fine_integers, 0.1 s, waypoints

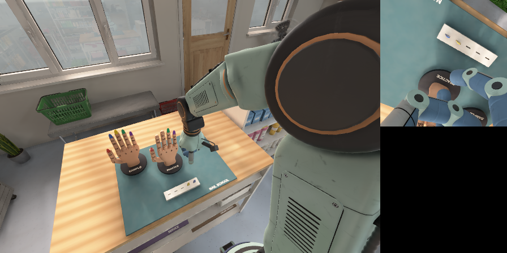R 375 4 201, 1 0 -100, 0 100 0, 26, tips 0 29 102, 15 9 147, -15 9 147. Base. Camera 46 173 712, 66 -32 -68, -44 -90 0
37497,419,20070,-56,31334,-73,2601,0,2864,10194,1472,883,14651,-1478,881,14651,0,0,0

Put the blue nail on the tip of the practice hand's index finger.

35516,-231,12629,8,31354,-437,2528,0,2774,10207,1453,867,14648,-1415,842,14649,-1,-4,4
